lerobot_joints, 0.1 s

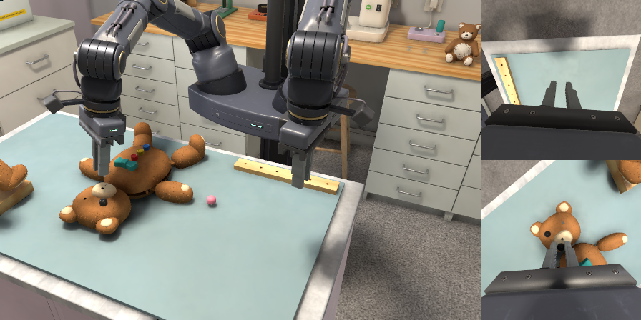R joints -18 67 11 38 -38 77 50, 675 -28 132, 18 -7 -98, -35 -94 0, 14. L joints -5 38 -29 63 -2 77 74, 560 363 184, 0 0 -100, 100 1 0, 18. Torso joints 522. Base. Camera 1127 583 625, -71 -43 -56, -52 85 0
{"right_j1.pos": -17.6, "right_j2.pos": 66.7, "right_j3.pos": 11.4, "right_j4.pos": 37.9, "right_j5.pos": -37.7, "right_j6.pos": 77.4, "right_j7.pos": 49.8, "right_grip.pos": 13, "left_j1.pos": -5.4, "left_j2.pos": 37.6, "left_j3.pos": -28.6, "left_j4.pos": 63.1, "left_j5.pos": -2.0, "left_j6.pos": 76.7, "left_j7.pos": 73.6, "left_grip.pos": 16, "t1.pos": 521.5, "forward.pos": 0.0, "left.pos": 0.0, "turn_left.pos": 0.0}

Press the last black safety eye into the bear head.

{"right_j1.pos": -14.6, "right_j2.pos": 65.1, "right_j3.pos": 11.0, "right_j4.pos": 44.8, "right_j5.pos": -42.3, "right_j6.pos": 63.6, "right_j7.pos": 40.0, "right_grip.pos": 0, "left_j1.pos": -5.4, "left_j2.pos": 37.7, "left_j3.pos": -28.7, "left_j4.pos": 63.2, "left_j5.pos": -2.0, "left_j6.pos": 76.4, "left_j7.pos": 73.7, "left_grip.pos": 16, "t1.pos": 521.5, "forward.pos": 0.0, "left.pos": -0.1, "turn_left.pos": 0.0}
